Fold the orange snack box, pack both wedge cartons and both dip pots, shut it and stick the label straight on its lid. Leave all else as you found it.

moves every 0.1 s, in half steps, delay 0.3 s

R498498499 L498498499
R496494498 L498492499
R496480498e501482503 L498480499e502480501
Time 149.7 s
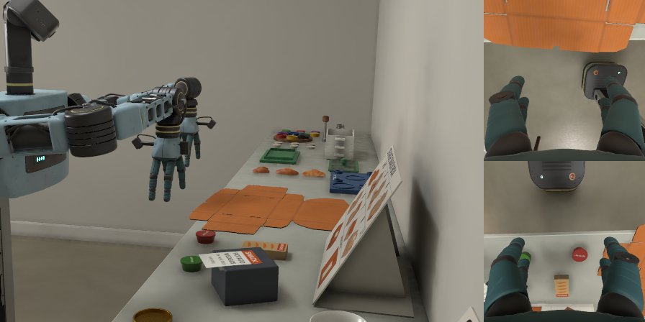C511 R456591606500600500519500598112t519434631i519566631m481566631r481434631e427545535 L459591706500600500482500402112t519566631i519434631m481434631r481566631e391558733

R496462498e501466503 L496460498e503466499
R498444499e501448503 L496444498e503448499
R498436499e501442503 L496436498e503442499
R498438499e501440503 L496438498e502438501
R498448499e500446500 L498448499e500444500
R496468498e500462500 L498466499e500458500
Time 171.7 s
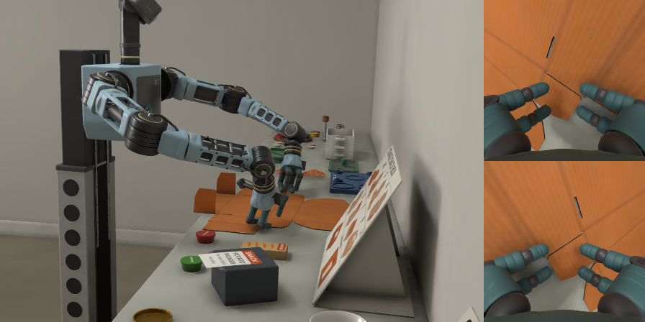C511 R522625654514587548556454569037t518473611i519527611m481527611r481475610e441557615 L542625736490587452482546587036t519526610i519473611m481473611r481525610e491552808

R501472514 L493472487r500502502
R500462516 L492462486
R501446523 L489446478
R504434534r500503497 L488434468r500497498
R509430550r500504497 L486430451r500496497
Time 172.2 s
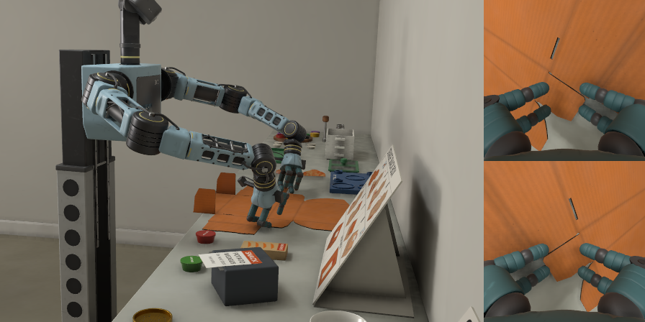C511 R523622655514587547556454569037t518473611i519527611m481527611r481470613e441556614 L542622735490587452482546587036t519526610i519473611m481473611r481529613e491551809

R515438565r500504497 L480438437r500496496e513476475
R520452577r500502498 L479452422r500497497e518478462
R521466582506500497500e533488523 L480468416493500501500
R522494580513502493500r500499501 L480494416487500500500
R520520577517504489500 L480520423480498498500r500502502
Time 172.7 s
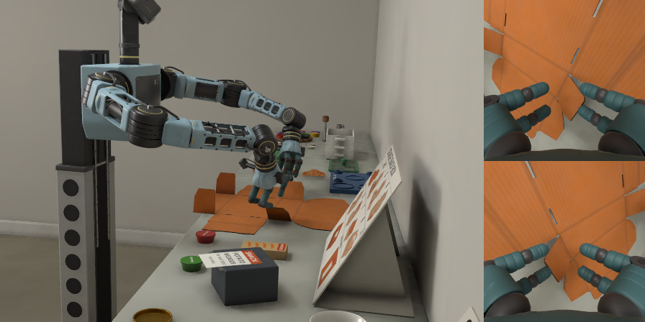C511 R523610661514587546556454569037t518473611i519527611m481527611r481474610e443552615 L540611729491587452482545587036t519526610i519473611m481473611r481526611e492547808

R517538569524504486500r500497504 L480540432473496499500r500504504
R516550559527504483500r500493506 L484550441469494499500r500508507
R514556546528506481500r500488509 L490558451466494500500r500512509
R508548539526506482500r500492505 L489548462467494498500r500508505
R501540528519504485500r500494503 L486540476474496497500
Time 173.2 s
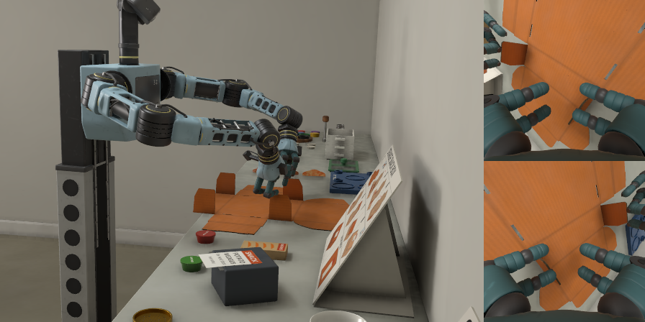C511 R528610678520582554554445564037t518473611i519527611m481527611r481479607e447556619 L536610712492582444481554582037t519526610i519473611m481473611r481521607e494550801

R497536519515502490500 L489536487483496498500
R499526511 L495526493
R500518504r500498500 L498518495r500502500
Rr500498500 L497510496498500499500r500502501
R501508503
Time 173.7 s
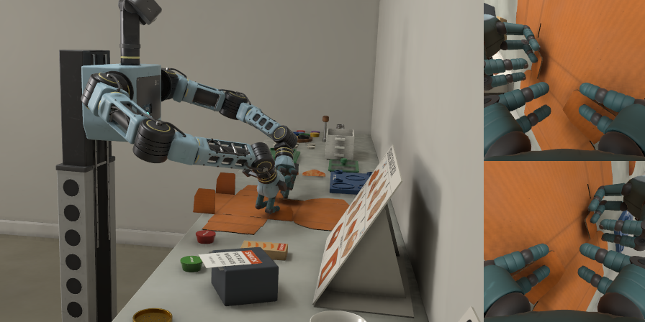C511 R530619684529570565550431553037t518473611i519527611m481527611r481471613e444564621 L535619705495571429480569570037t519526610i519473611m481473611r481529613e492559802

hold
hold
hold
Lr500505503
Rr500495503
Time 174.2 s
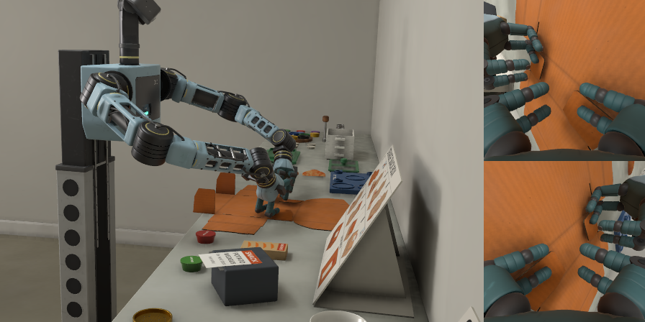C511 R530620685530570565549430552037t518473611i519527611m481527611r481474610e444565621 L535620705496570429480569569037t519526610i519473611m481473611r481526610e492559802

hold
R501500503 L499502497
R500486500495498504500 L500488500504502502500
R497468496492498507500r500494504 L501470503510504503500r500506504
R495444484484496512500 L505446516520504504500r500505503e516448495
R489426471477494517500 L506426531529506502500
R485418457472494519500r500498500 L507418545533506502500r500502500
R482420454470492518500r500502498e517434493 L507422554535508503500r500498499
R472436471469478506500e513442493 L494442565530510498500r500497498
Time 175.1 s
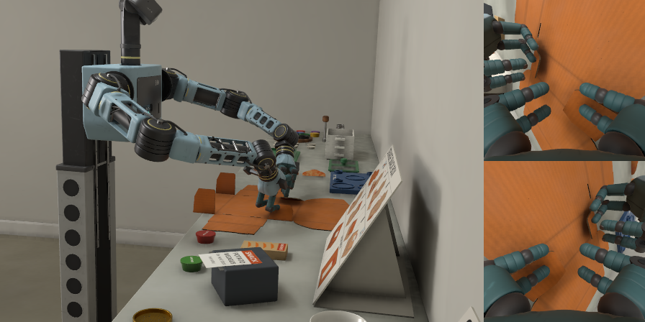C511 R530614682524576560552437558037t518473611i519527611m481527611r481470614e446559620 L536614707493576436480562576037t519526610i519473611m481473611r481529613e493553802

R459452496469458490500r500502498 L482466575523512495500r500497498
R449464518465432476500 L471486582518514492500r500498498
R444470527460414469500r500501499 L466496586516516491500
R444476531456402467500 L466504586516516491500
R444484531457396470500 L471510587516516491500e473486554
